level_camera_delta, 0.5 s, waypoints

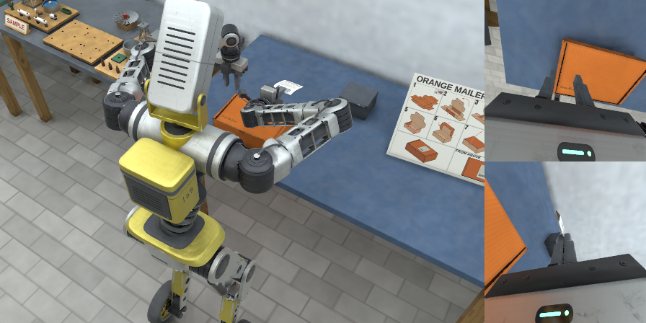R 122 1076 1269, 51 21 83, 10 -98 18, 0. L -51 1121 1358, 0 100 0, 86 0 -52, 34. Base. Camera 1285, -1 75 66, 100 1 0

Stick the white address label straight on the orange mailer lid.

R395549475500500500500 L500500500
